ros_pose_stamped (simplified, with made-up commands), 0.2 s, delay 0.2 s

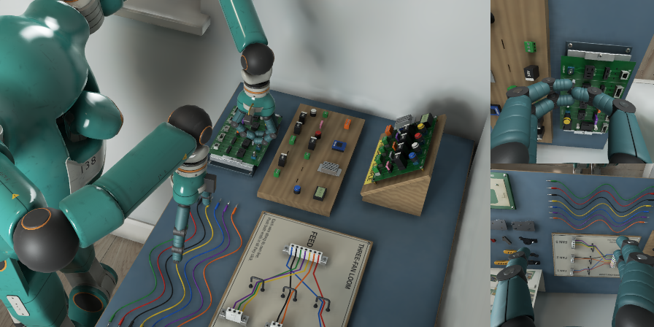R 401 -179 261, 0 0 -100, 0 100 0, 126, tips 0 -75 146, 12 74 147, -12 74 147. L 419 308 66, 3 0 -100, -100 7 -3, 0, tips 0 7 129, 12 -8 131, -12 -3 129. Base. Camera 691 -1154 1357, -14 72 -68, 97 24 5
right_pose: {position: {x: 0.4008, y: -0.1792, z: 0.2614}, orientation: {x: 0.000, y: -1.000, z: -0.001, w: 0.000}}
right_gripper: {position: 0.1261}
right_thumb: {thumb_x: 0.0000, thumb_y: -0.0749, thumb_z: 0.1456}
right_index: {index_x: 0.0115, index_y: 0.0736, index_z: 0.1467}
right_middle: {middle_x: -0.0115, middle_y: 0.0736, middle_z: 0.1467}
left_pose: {position: {x: 0.4192, y: 0.3075, z: 0.0659}, orientation: {x: -0.682, y: 0.731, z: -0.013, w: 0.011}}
left_gripper: {position: 0.0000}
left_thumb: {thumb_x: 0.0000, thumb_y: 0.0071, thumb_z: 0.1291}
left_index: {index_x: 0.0115, index_y: -0.0081, index_z: 0.1308}
left_middle: {middle_x: -0.0115, middle_y: -0.0033, middle_z: 0.1288}
base: {forward: 0.0000, left: 0.0000, turn_left: 0.000}

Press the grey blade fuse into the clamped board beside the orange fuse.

right_pose: {position: {x: 0.4008, y: -0.1793, z: 0.2610}, orientation: {x: 0.000, y: -1.000, z: -0.001, w: 0.000}}
left_pose: {position: {x: 0.3665, y: 0.3328, z: 0.0520}, orientation: {x: -0.675, y: 0.738, z: -0.012, w: 0.010}}
left_thumb: {thumb_x: 0.0000, thumb_y: 0.0024, thumb_z: 0.1259}
left_index: {index_x: 0.0115, index_y: -0.0027, index_z: 0.1281}
left_middle: {middle_x: -0.0115, middle_y: -0.0023, middle_z: 0.1278}
base: {forward: 0.0002, left: 0.0000, turn_left: 0.000}
